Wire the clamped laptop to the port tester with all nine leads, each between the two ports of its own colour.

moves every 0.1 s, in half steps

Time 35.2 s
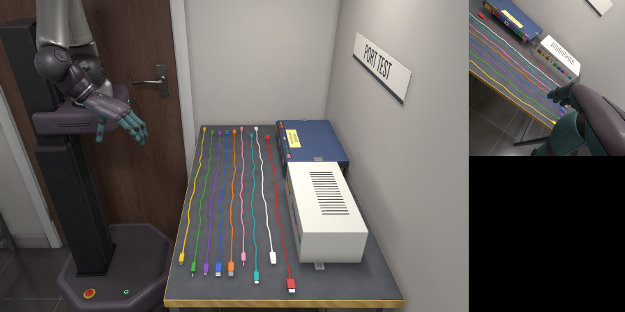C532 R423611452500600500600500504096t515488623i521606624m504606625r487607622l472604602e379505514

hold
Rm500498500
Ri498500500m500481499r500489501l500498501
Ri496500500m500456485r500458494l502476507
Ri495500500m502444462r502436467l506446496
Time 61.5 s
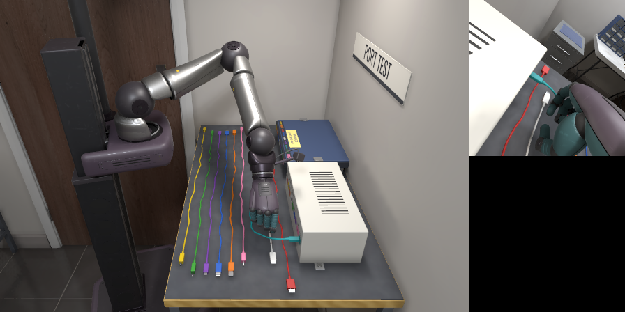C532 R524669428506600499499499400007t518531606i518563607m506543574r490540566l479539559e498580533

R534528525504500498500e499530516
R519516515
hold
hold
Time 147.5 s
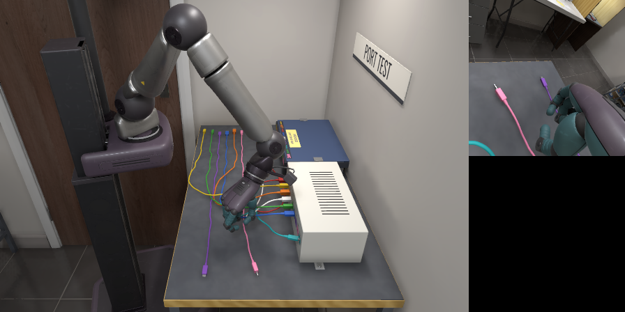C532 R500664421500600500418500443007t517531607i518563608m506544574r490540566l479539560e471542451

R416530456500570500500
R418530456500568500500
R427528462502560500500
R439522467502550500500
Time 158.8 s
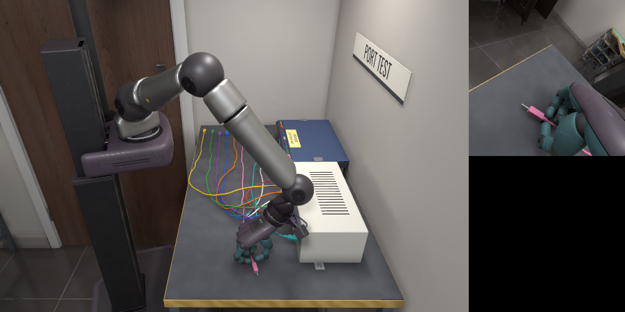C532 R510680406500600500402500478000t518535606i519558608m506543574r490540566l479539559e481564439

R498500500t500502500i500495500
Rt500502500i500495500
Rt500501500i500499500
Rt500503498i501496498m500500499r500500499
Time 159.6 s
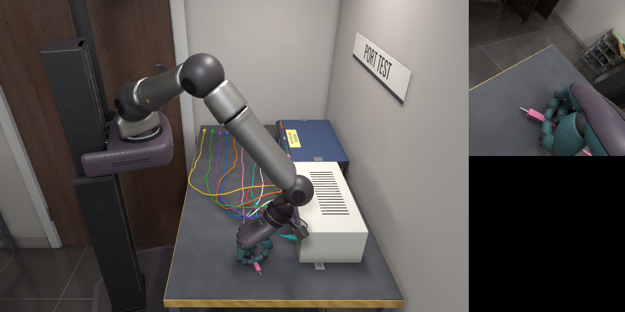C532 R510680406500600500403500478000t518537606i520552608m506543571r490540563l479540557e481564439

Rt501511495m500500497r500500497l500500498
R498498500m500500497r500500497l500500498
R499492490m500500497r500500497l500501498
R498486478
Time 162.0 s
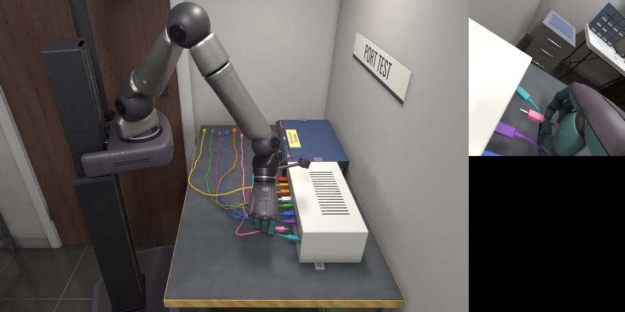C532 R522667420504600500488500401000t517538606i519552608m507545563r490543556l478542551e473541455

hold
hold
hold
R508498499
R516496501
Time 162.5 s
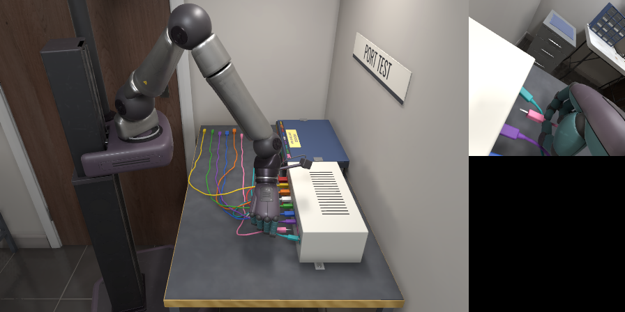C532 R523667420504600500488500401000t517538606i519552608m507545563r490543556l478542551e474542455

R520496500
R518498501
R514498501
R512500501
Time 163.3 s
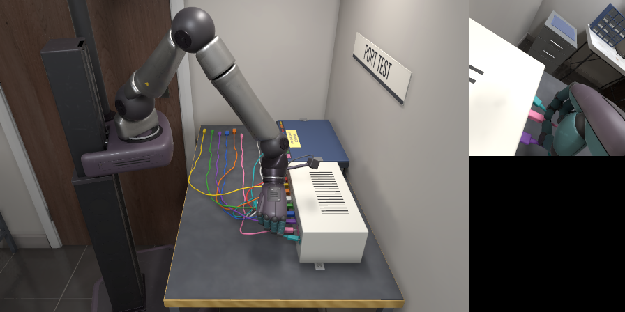C532 R527667420504600500487500401000t517538606i519552608m507545563r490543556l478542551e476543454

hold
R504498502t502514492i503487491
R508496503t503521486i504480484m500500501r500500501l500500501
R516498505t504525482i505477480
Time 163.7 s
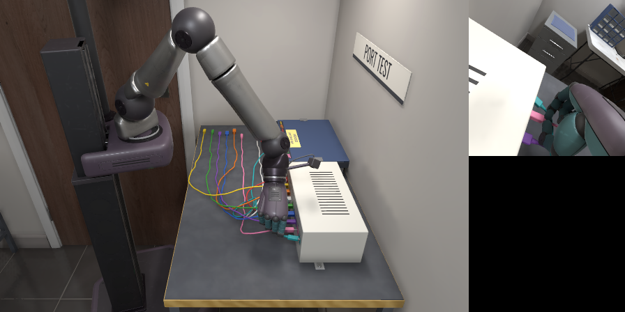C532 R528667420504600500487500401000t517538606i519551608m507545563r490543556l478542551e476543454

R522498502i506477480
R524498502r500500499l501500500
R526496502m500500499
hold
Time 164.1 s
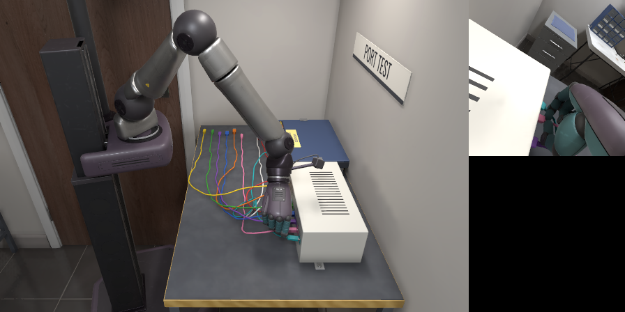C532 R531667419504600500487500401000t515539606i519551608m507545563r490543556l478542551e477545454

R518498505
hold
hold
R502498504t507525481i506476479
R494498502t507524482i506477480l499500500
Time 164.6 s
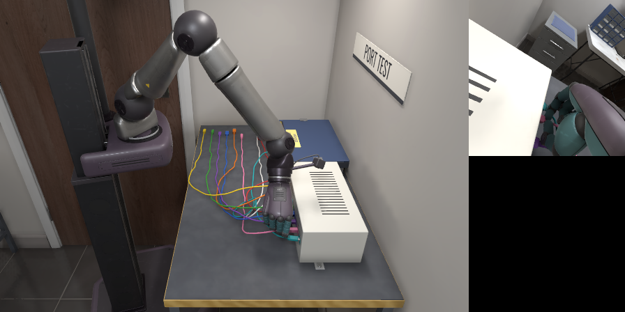C532 R531667420505600499487500401000t515540606i519552608m507545563r490543556l478542551e477545454

Rt506518487i504483486m500500502r500499502l500499501
Rt504504496i501498495m500499504r500499503l501497503
R498498502t502493501i499510499m500499509r500498508l501498507
R500498502t502491502i498511500m500499506r500499505
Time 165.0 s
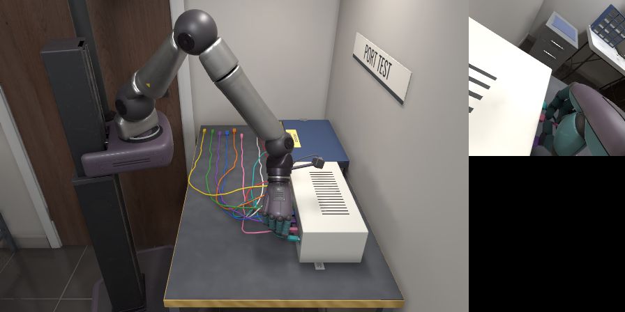C532 R531667420504600500488500401000t517537606i519557606m507544569r490541561l479539556e477544454

Rt501490503i498511501l500500504
R498496500t501493500i499505501m500500502r500500502
R490482501i500501500l500500502
R480468500500498500500m500500502r500500502
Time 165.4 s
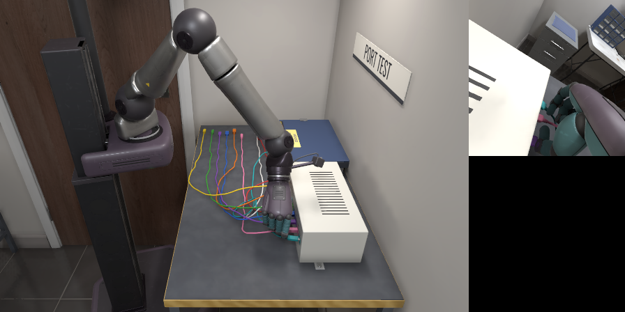C532 R530665420505600500488500401010t518529606i518564608m507544572r490541564l478539559e476544454

R458462495498490502500t500501500i500499500m500500502r500500502
R437470493500480502500t500502500m500500502l501500500
R427480488500470504500t500503500
R429488485500462504500
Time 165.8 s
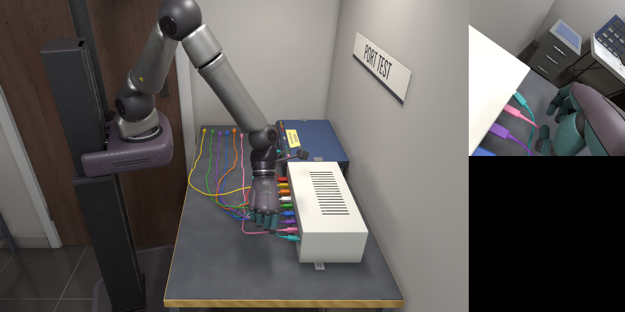C532 R520660418503600500500500400008t518531606i518563608m507544574r490541566l479539560e468537456

R447492488500460506500
R469494488498462506500
R489496491498470504500
R498496494500478502500
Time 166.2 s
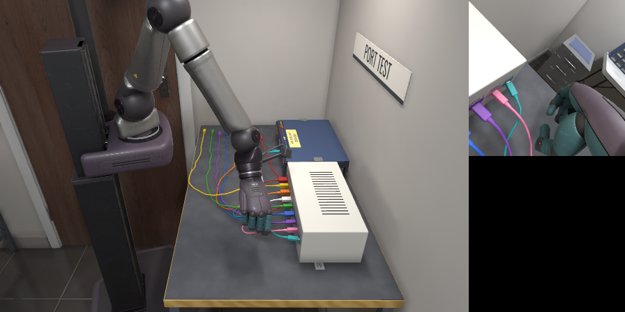C532 R515660416500600500522500402007t518531606i518563608m507544574r490541566l479539559e463533456

R500498498
hold
hold
R506500496502506502500
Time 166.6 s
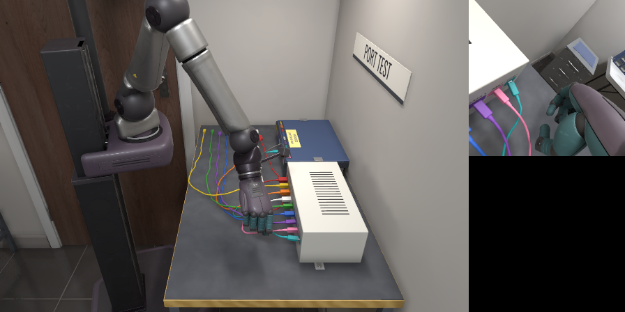C532 R515660416500600500525500403007t518531606i518563608m507544574r490541566l479539559e462532456

R513500493508514501500
R525502490516522503500
R535502489522530502500
R543504487528538502500
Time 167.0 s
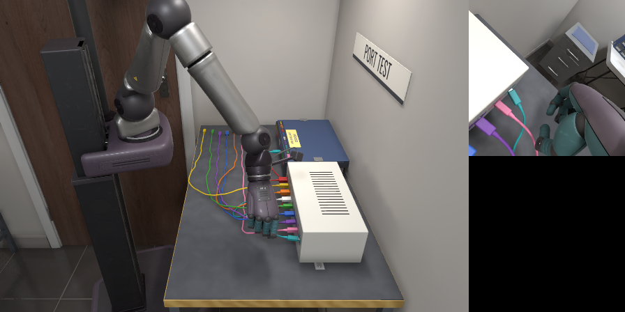C532 R520660415499599510511510401007t518531606i518563608m507544574r490541566l479539559e463535453

R547504486532542502500
R543508491530540500500
R538510493526532498500
R528520500516522499500
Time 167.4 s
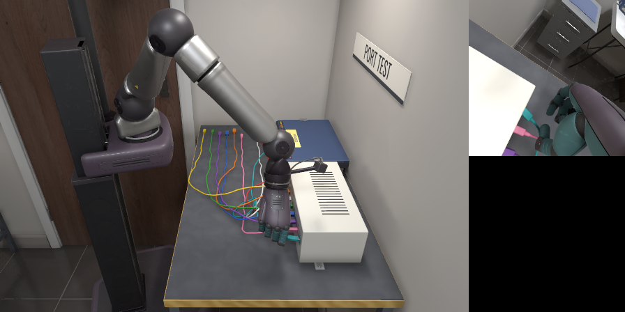C532 R528662413503596527489527404007t518531606i518563608m507544574r490541566l479539559e465542444

R521530506
R511534509
R505528510t500503500i501495500
R500516506
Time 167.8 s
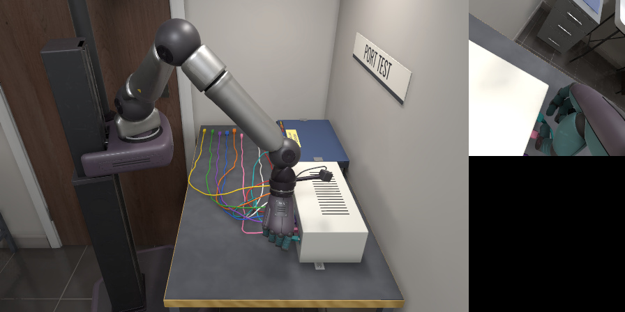C532 R530667414504596529486529405006t518532606i518562608m507544574r490541566l479539559e468547442

Rt499503500
Rt499503500i500495500
Rt500502500i500495500
Rt500502500i500495500
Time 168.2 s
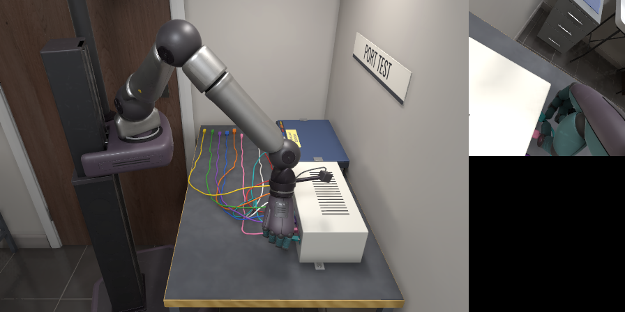C532 R530668415504596528486529405000t517536607i519555608m507544574r490541566l479539559e469547442

Rt500498500i500499500
Rt501501498i501498498r500500499
Rt501503497i501496497m500500497r500500497l500500497
hold
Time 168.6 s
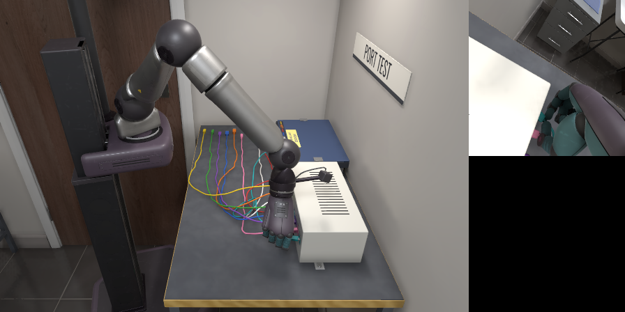C532 R530668415504596528486529405000t518536605i519554607m507544572r490541564l479539558e469547442

Rt500504499i500495498m500500497r500500497
Rm500500497r500500497l501501498
Ri501496498m500500497l501501498
Rt500505498i501495498m500500497r500500497l501501498
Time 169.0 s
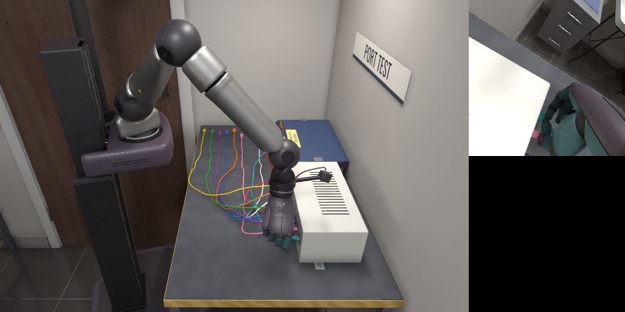C532 R530668415504596528486529405000t518537606i519553607m507544569r490541561l479540555e469547442

Rm500500497r500500497l500500498
Rt501506497i501494497m500500497l500500498
R500498500t501509495i502492495m500500497r499501498l500500498
R500498496500494500500t502516491i503486491m500501498
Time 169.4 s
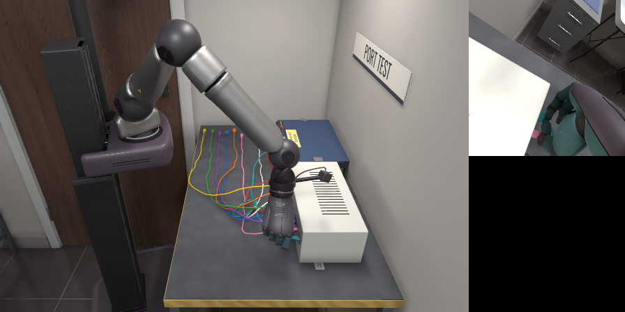C532 R530668415504596528486529405000t518537606i519552607m507544565r490541558l479541553e469547442

R501496492500488500500t503523484i505480484l500501499
R501496488500484500500t504525482i505478481m500501499r500501499l500501499
R503494486500482500500t504526482i506477481
R503494486500484498500t504526481m500500499r500501499
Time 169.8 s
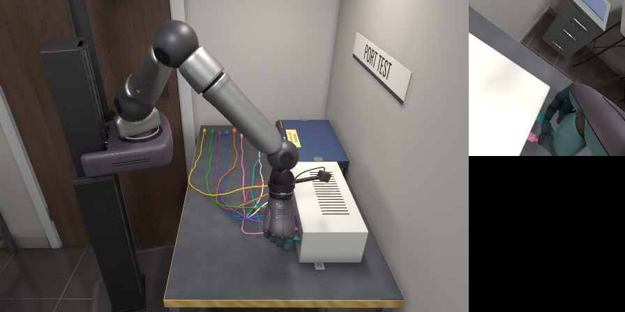C532 R530667413501596529494529404000t517537607i519552608m507545564r490542557l478542552e467548440

R505496488500486498500i506477480r500501499l500500499
Rt505527479i506476479
R504496496500496500500
hold
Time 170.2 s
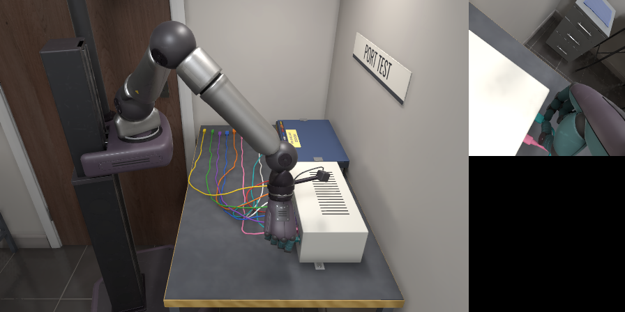C532 R530667412500596529499529404000t517537607i519552609m507545563r490543556l478541551e466548439

R504496500
hold
R506498500
R510496499502500500500
R516496501
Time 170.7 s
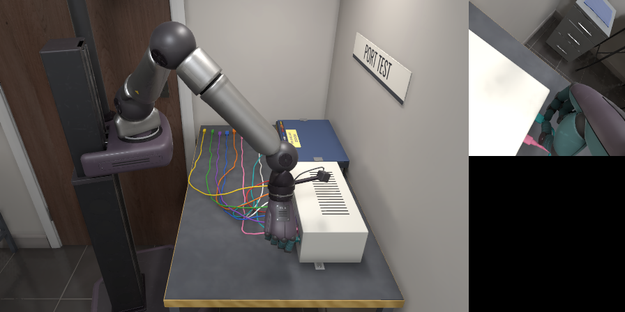C532 R530667411499596529499529404000t517537607i519552609m507545563r490543556l478541551e466548439

R522494500
R524494502502500498500
R522496502
hold
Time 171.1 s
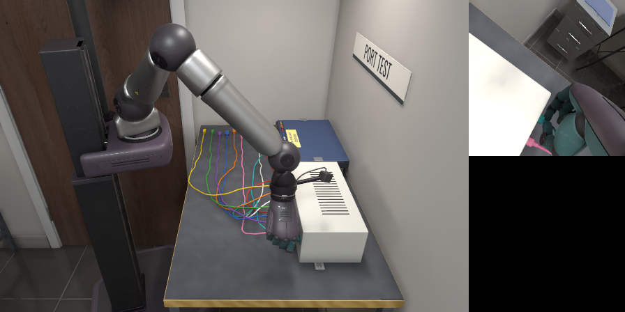C532 R531667411500595530499530405000t515538607i519552609m507545563r490543556l478541551e467549438

hold
hold
R506498504
R494498502
Rt505520486i504482484m500500502r500500502l500499501
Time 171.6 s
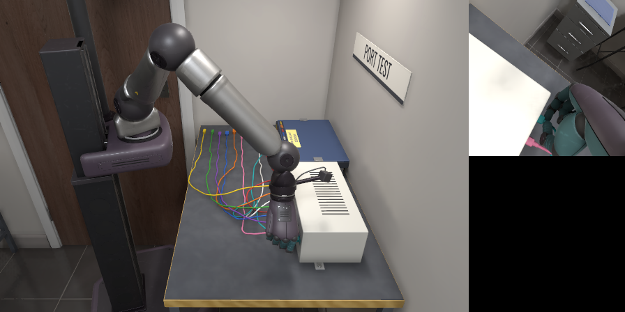C532 R531667411500595531499531405000t515538607i519552609m507545563r490543556l478541551e466548438

Rt503506495i501497494m499499507r500499504l501499503
Rt502495499i499509498m499500508r500499506l501498507
Rt502493500i499511499m500499504r500499504l501499505
Rt502491501i499511500m500500502
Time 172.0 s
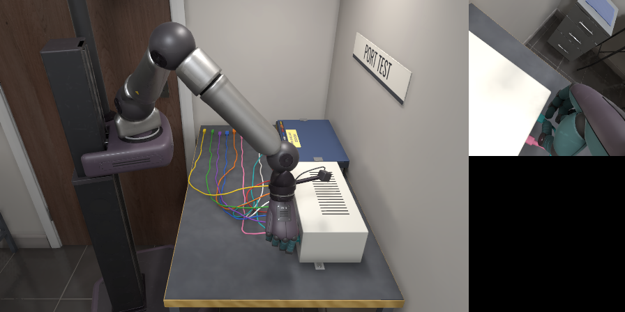C532 R531667412500595531499531405001t517535606i519559607m506544570r490542562l479539557e466548438

R496496500i499505501m500500502r500500502l500500502
R486478501t500497500i499501500m500500504
R472462502496500500500t499500500i500499500r500500502l500500502
R442458504486500501500t499501500r500500502
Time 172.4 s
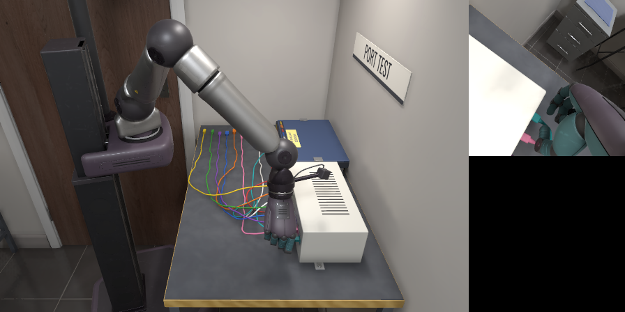C532 R529664411500595530499530405009t518530606i518564607m506544573r490541564l478539558e464546439

R422470506476500500500t500502500i500499500
R427482510464500501500r500499501
R451490510460500501500r500499501
R481492510464500501500
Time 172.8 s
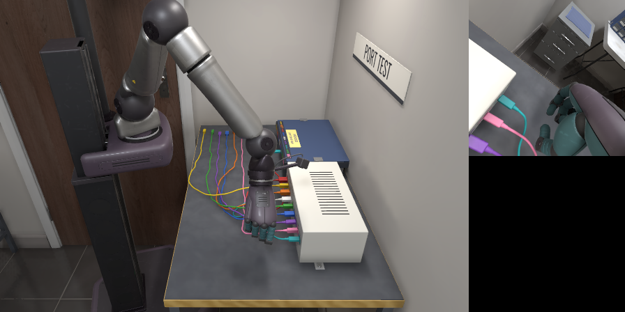C532 R517660412500599512499512401007t518531606i518563608m506544574r490541565l478539559e463537450

R500494506474500500500
R506496504484500499500
hold
hold
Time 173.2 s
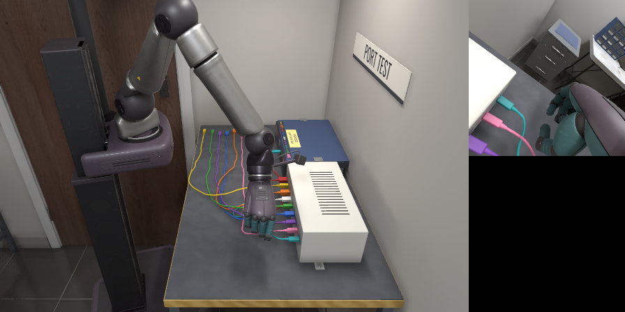C532 R518660412500600500499500400007t518532606i518563608m506544574r490540566l478539559e467536455

hold
hold
R495498518500494500500
R495500540500488500500
R491500571500478500500
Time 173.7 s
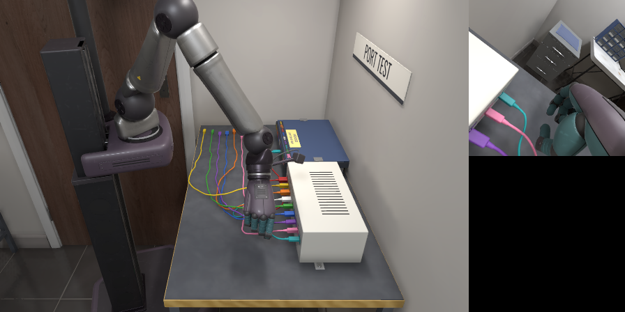C532 R518660415500600500502500400007t518532606i518563608m506544574r490540566l478539559e466535456

R491502597500472500500
R487502623500464500500
R487504645500458500500
R484504658500454500500
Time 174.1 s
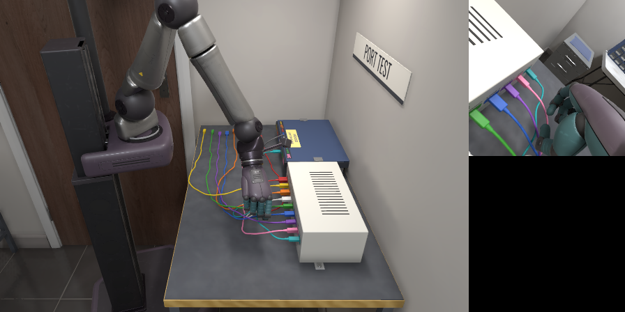C532 R516660434500600499522499402007t518532606i518563608m506544574r490540566l478539559e466531464

R485504664502452500500
R483504664502452500500
R485504664502452500500
R485506664500452500500
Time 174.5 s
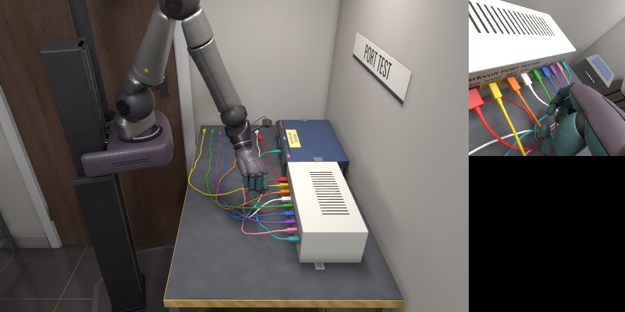C532 R514661463500600500549500413007t518532606i518563608m506544574r490540566l478539559e467528474

R485508664500452500500
R484510662502452500500e532510546
R484514662502452500500e538518545
R484516662502452500500e544524551
